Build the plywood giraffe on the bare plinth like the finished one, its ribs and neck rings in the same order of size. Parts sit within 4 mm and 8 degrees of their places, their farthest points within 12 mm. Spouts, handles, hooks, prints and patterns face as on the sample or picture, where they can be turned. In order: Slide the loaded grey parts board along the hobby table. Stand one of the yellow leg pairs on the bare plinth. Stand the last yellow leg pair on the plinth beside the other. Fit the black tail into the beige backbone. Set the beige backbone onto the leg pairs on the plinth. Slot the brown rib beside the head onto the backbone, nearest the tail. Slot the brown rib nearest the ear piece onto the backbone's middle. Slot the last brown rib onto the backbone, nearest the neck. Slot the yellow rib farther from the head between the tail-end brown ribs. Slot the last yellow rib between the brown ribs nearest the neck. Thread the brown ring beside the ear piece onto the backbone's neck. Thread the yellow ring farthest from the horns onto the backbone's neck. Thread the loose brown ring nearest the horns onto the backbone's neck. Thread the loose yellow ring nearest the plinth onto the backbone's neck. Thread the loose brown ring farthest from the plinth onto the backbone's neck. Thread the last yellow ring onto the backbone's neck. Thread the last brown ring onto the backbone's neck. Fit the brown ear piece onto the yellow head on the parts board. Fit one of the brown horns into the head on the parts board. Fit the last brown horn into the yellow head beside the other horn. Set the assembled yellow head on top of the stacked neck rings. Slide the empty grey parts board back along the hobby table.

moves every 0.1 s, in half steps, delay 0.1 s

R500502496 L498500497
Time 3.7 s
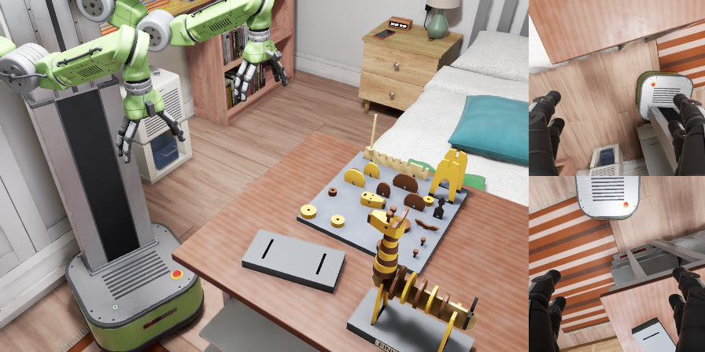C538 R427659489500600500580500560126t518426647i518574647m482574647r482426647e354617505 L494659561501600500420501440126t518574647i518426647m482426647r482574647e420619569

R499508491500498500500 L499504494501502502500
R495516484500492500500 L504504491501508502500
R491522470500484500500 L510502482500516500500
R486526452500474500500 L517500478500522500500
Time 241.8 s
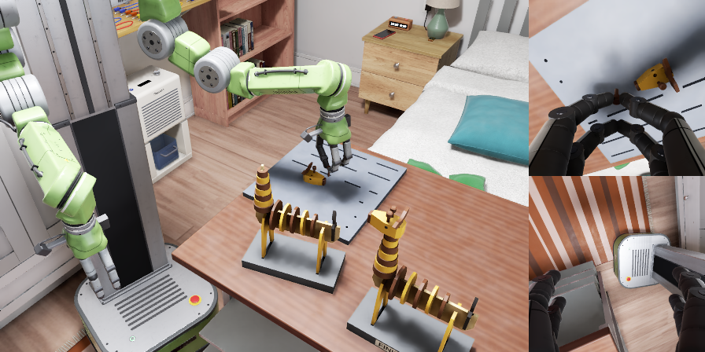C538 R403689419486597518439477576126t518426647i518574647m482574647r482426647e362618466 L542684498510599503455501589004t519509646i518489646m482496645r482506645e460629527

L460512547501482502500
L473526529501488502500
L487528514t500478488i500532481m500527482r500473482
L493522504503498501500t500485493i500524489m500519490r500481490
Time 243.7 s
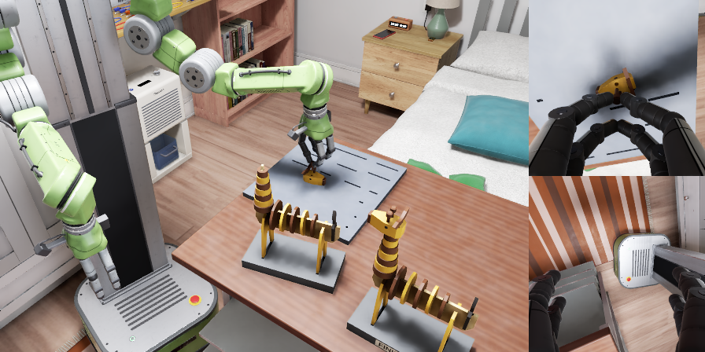C538 R403689419486597518439477576126t518426647i518574647m482574647r482426647e362618466 L533689512508599507440500580005t519510647i518489647m482496645r482507646e451632532

L495516498
L495512498
L495508498
hold
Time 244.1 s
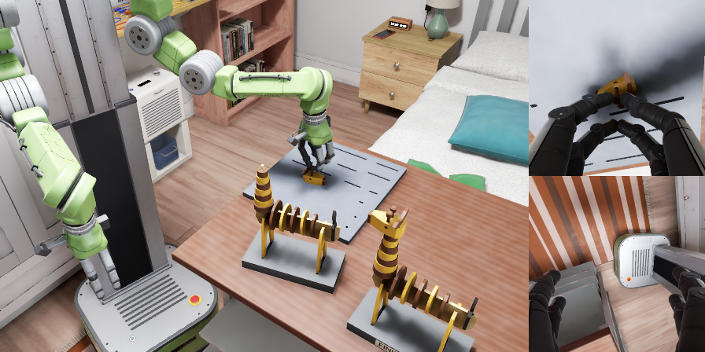C538 R403689419486597518439477576126t518426647i518574647m482574647r482426647e362618466 L532693512508599507440500580005t519510647i518489647m482496645r482507646e451633532

L496504500
hold
hold
hold
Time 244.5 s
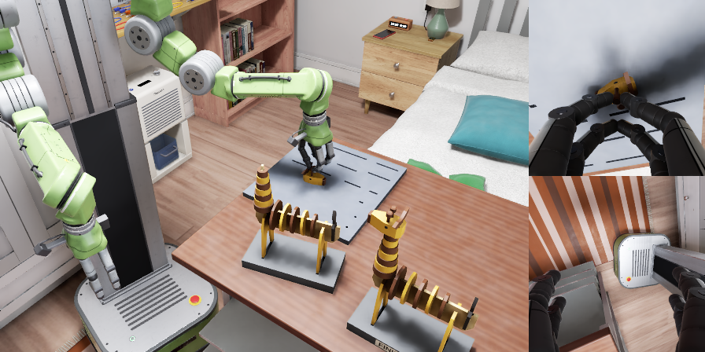C538 R403689419486597518439477576126t518426647i518574647m482574647r482426647e362618466 L532693512508599507440500580005t519510647i518489647m482496645r482507646e451633532

L495502498
L495506498
L493510499
L493512499t500487494i500521490m500516492r500484492
L495514498t500485493i500524488m500519490r500481490
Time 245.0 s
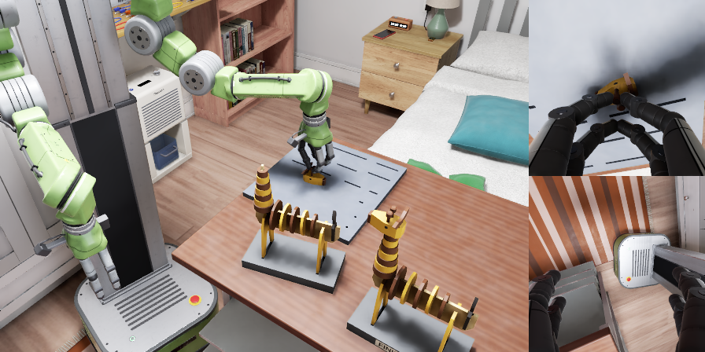C538 R403689419486597518439477576126t518426647i518574647m482574647r482426647e362618466 L532694512508599507440500580005t519510647i518489647m482496645r482507646e451634532

L496516500t500481491i500529484m500524486r500476486
Lt500479489i500532482m500527483r500473484
L495508498t500477487i500534479m500529480r500470481
L493508499500500500500t500476486i500535478m500530479r500469479
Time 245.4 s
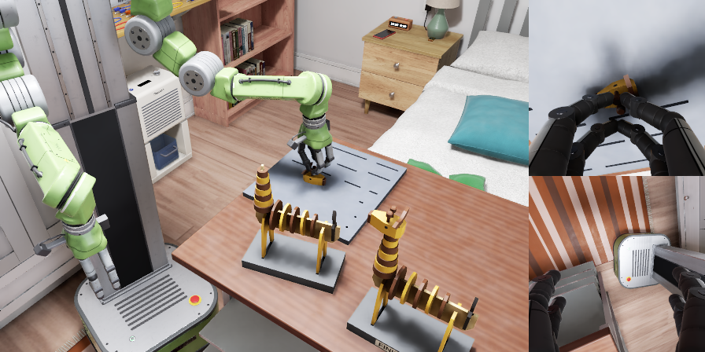C538 R403689419486597518439477576126t518426647i518574647m482574647r482426647e362618466 L532696512509599507440500580005t519510647i518489646m482496645r482506645e451634532

Lr500469480
Lt500476487
L495508498
Lt500481490i500529484m500525484r500474485
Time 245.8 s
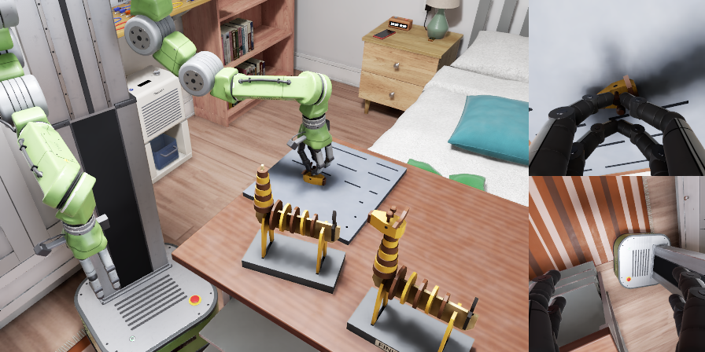C538 R403689419486597518439477576126t518426647i518574647m482574647r482426647e362618466 L532696512509599506440500580004t519509646i518490646m482497645r482506645e451634532

Lt500492497i500512495m500510495r500490495
L494506501t500501500i500500501m500499500r500501500
Lt500501500i500499500
Lt500502500i500499500m500499500r500501500
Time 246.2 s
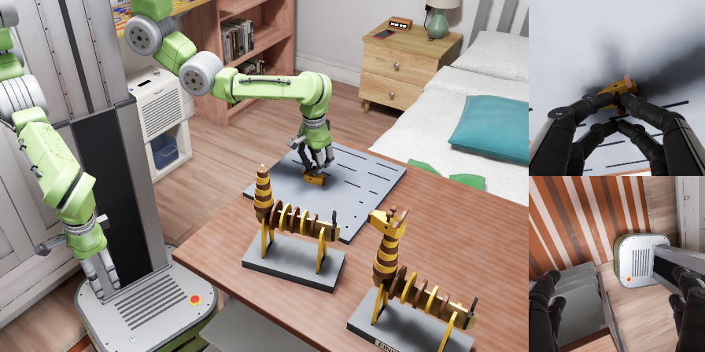C538 R403689419486597518439477576126t518426647i518574647m482574647r482426647e362618466 L532696512508599506440500580006t519510647i518488646m482495646r482507646e451634532

Lt500503500i500499499m500499499r500501499
L495502498t500506500i500496499m500494500r500505500
L495492498t500510501i500493500m500489501r500508501
L495476498t500511501m500489501r500508501
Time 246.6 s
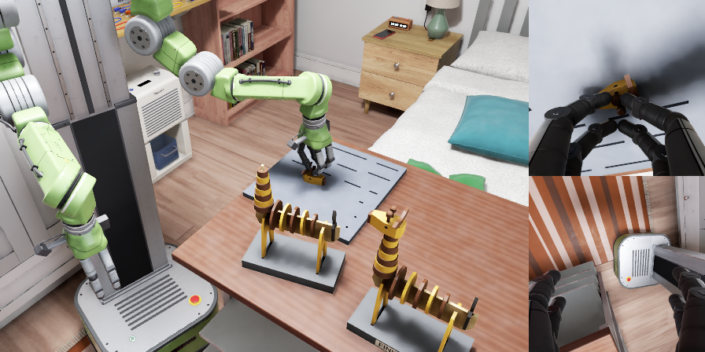C538 R403689419486597518439477576126t518426647i518574647m482574647r482426647e362618466 L532696512508599506440500580010t518512645i518486646m482493645r482510645e451634532

L495456498500496500500t500507501i500498501r500506501
L495446498500492500500t500500501
L492458498498482501500t500497500i500501500
L491480500499472503500
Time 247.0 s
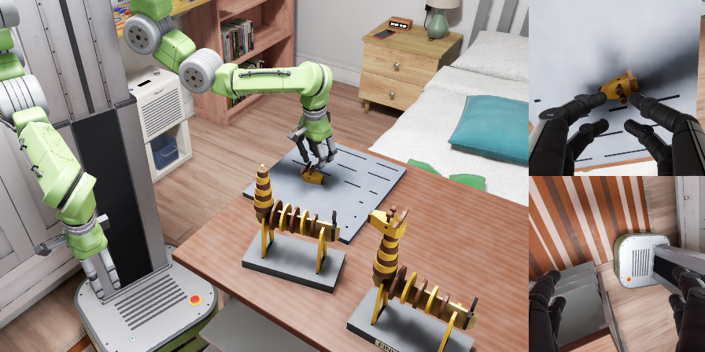C538 R403689419486597518439477576126t518426647i518574647m482574647r482426647e362618466 L532688512508599506438500578025t518522647i518481647m482482646r482518647e451632532

L491494500499466503500
L493498499499462503500
L491502500499462503500
L491500500499462503500
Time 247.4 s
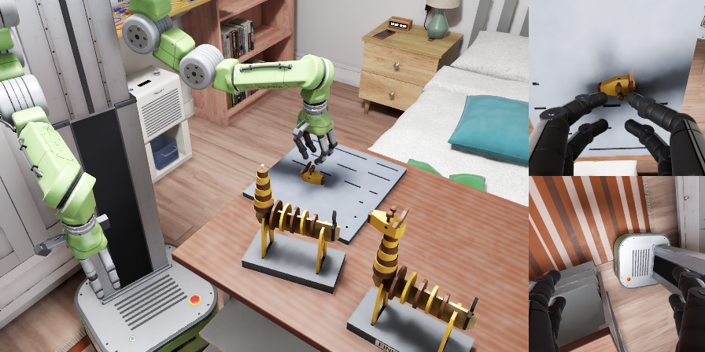C538 R403689419486597518439477576126t518426647i518574647m482574647r482426647e362618466 L531686512505600507421499561022t518519647i518481647m482482646r482518647e452629532

L489502501499460503500
L491500500501460502500t500502500i500498500m500497500r500503500
L491502500501462502500t500508500i500492500m500492500r500508500
L491502500501462502500t500510500i500490500m500490500r500510500
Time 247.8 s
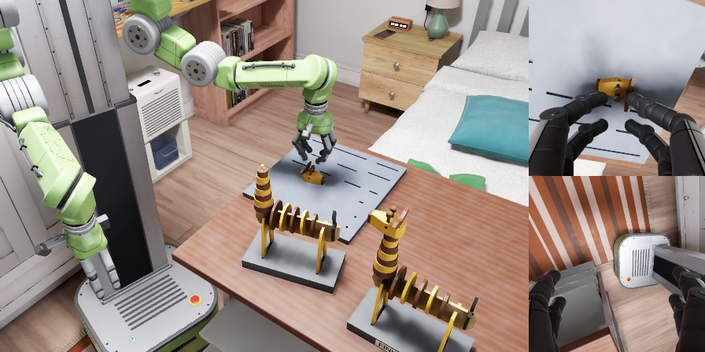C538 R403689419486597518439477576126t518426647i518574647m482574647r482426647e362618466 L530686513501600508408498539022t518519647i518481647m482482646r482518647e453627532

L489502501501462502500
L488502500501462502500
L488502500503462501500
L491502500504460503500
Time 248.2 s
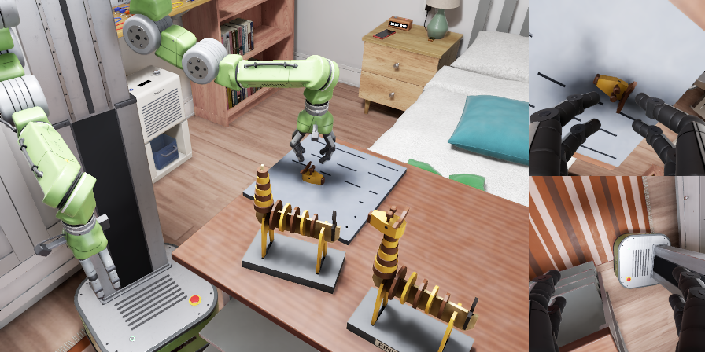C538 R403689419486597518439477576126t518426647i518574647m482574647r482426647e362618466 L529686513497600508400496508041t518529647i518472647m482472646r482528647e454625531

L491502500504462503500
L491502500503462501500
L489504501503462501500
L489502501504462503500
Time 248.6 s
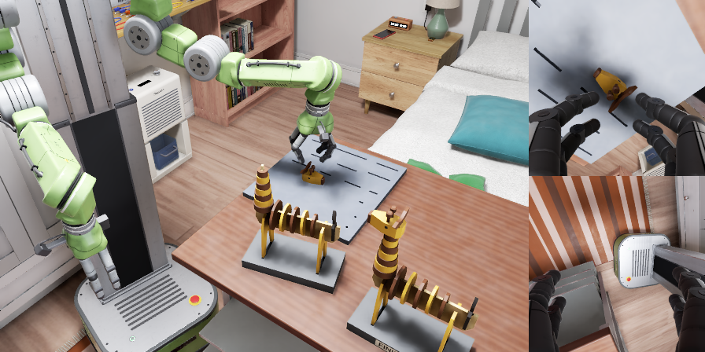C538 R403689419486597518439477576126t518426647i518574647m482574647r482426647e362618466 L528687513493599509402495479042t518529647i518471647m482472646r482528647e455622531

L489500501505462502500e534500499
L489502501505462502500
L490502499504462500500
L491502500505462502500
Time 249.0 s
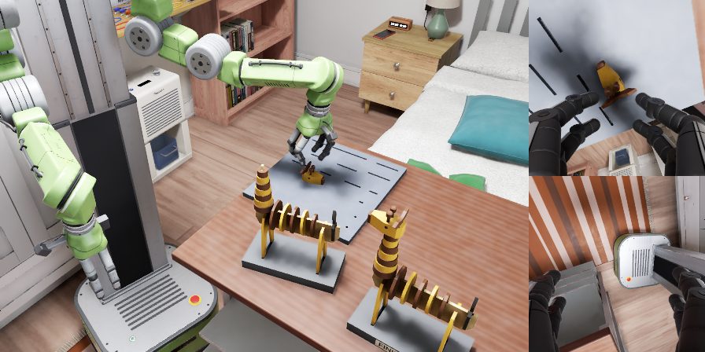C538 R403689419486597518439477576126t518426647i518574647m482574647r482426647e362619466 L527687514489599510412495453042t518529647i518471647m482472646r482529647e456621531

L489502501505462502500
L489502501505462502500
L489502501507464501500
L491502500507466501500
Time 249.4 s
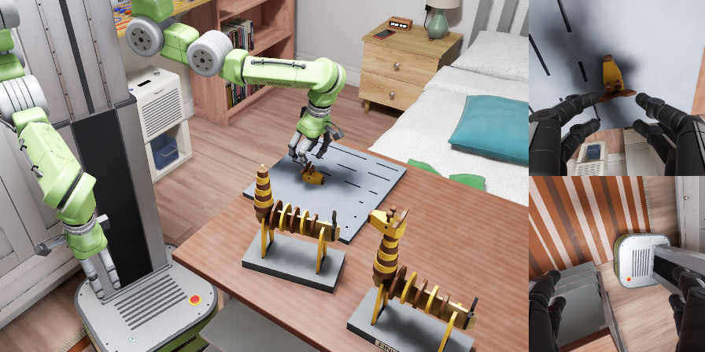C538 R403689419486597518439477576126t518426647i518574647m482574647r482426647e362618466 L526687514485598510429497430042t518529647i518471647m482472646r482529647e458619530

L491504500504472500500
L491506500503478501500
L491508500503486501500
L493510499502494499500
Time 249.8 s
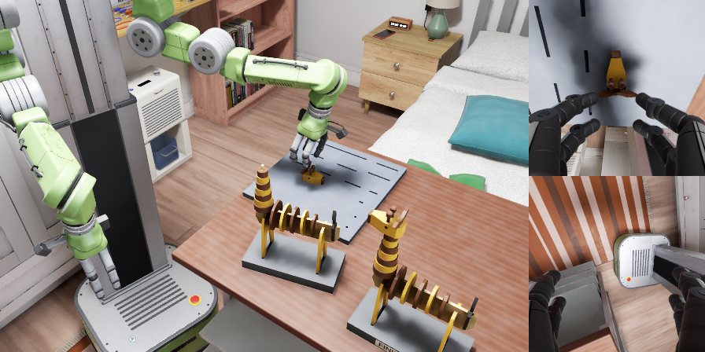C538 R403689419486597518439477576126t518426647i518574647m482574647r482426647e362618466 L525688514483598510444499417042t518529647i518471647m482472646r482529647e459617530

L495508498
L495504498500500500500
hold
hold
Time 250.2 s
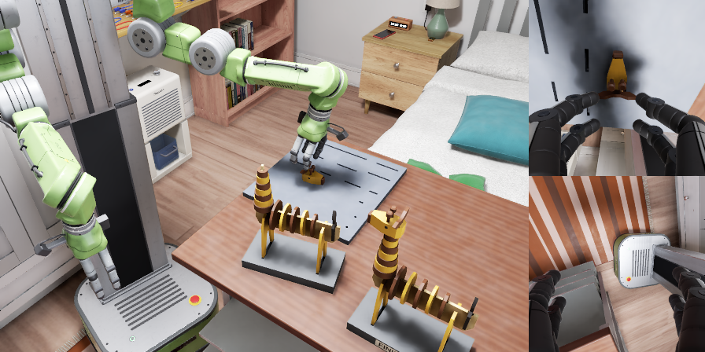C538 R403689419486597518439477576126t518426647i518574647m482574647r482426647e362618466 L525690514482598511448500414042t518529647i518471647m482472646r482529647e459618530

L490500503
L487504505500502500500
L489524504
L492544502t500497500i500503500m500502500r500497500
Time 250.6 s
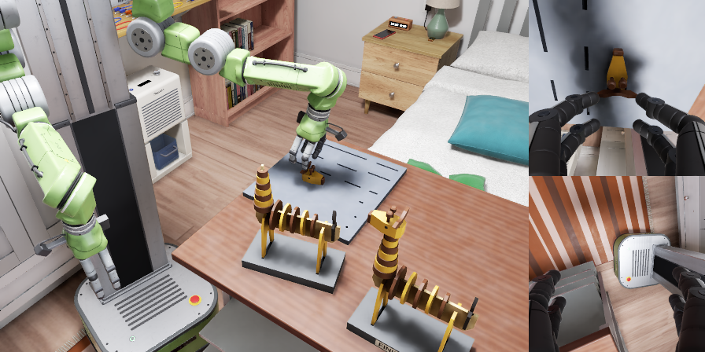C538 R403689419486597518439477576126t518426647i518574647m482574647r482426647e362618466 L524690515482598511448500415042t518529647i518471647m482472646r482529647e458618530

L496554500t500497499i500505499m500504499r500495499
L496552497t500488497i500517495m500517496r500482495
L495538498t500496500i500504500m500503500r500496500
L493522499t500493501i500502501m500505501r500497501
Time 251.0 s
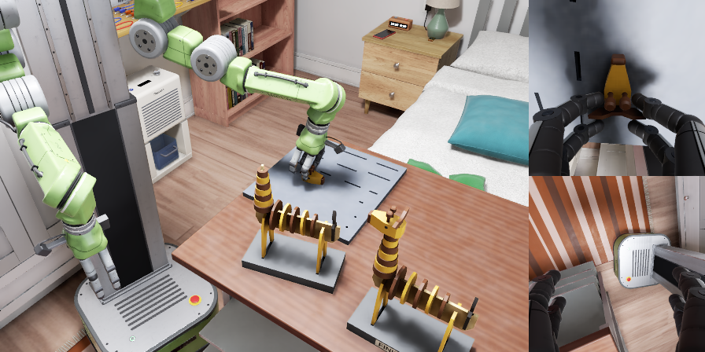C538 R403689419486597518439477576126t518426647i518574647m482574647r482426647e362618466 L524701515481598511448499415027t518522645i518480645m482481644r482518644e460622530

L493510499t500503501i500496502r500500502
Lr500497501
Lm500504500r500496500
Lt500489497i500514496m500512496r500488496
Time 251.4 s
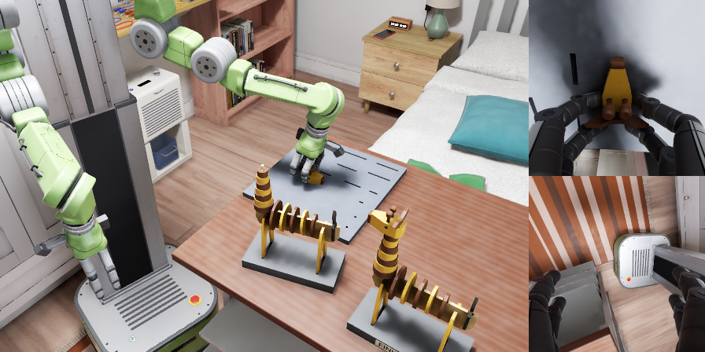C538 R403689419486597518439477576126t518426647i518574647m482574647r482426647e362618466 L524703515482598511448500415032t518524646i518476647m482482646r482517647e460623530

Lt500475491i500532486m500528486r500472485
Lt500501501i500499500m500499501r500501501
Lt500491497i500517494m500507498r500492497
Lt500479490i500533483m500522488r500478487
